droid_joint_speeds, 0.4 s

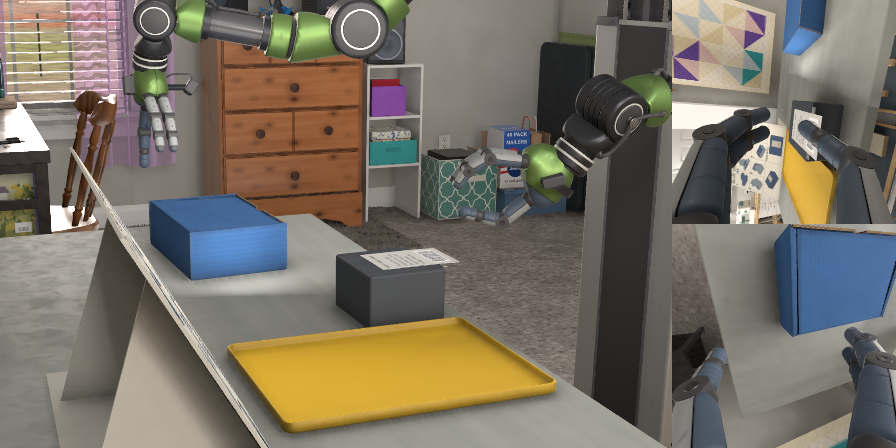R joints 14 38 63 -18 -92 -107, 676 -357 151, 4 34 -94, -3 94 34, 126, tips 0 -74 145, 12 73 146, -12 73 146. L joints 3 -45 130 20 -54 -28, 365 156 150, 91 -33 -25, -26 0 -97, 30, tips 0 24 146, 12 -23 147, -12 -23 147. Torso joints 670. Base. Camera 1117 1371 454, -40 -88 -24, -91 41 1

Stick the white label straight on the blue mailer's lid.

[0.01, 0.01, -0.02, 0.01, 0.01, -0.01, 0.00, 0.000, 0.000, 0.000, 0.000, 0.000, 0.000, 0.000, 0.000, 0.000, -0.04, 0.00, 0.00, -0.03, 0.01, 0.05, 0.75, 0.000, 0.000, 0.000, 0.000, 0.000, 0.000, 0.000, 0.000, 0.000, 0.000, -0.039, 0.079, -0.001]
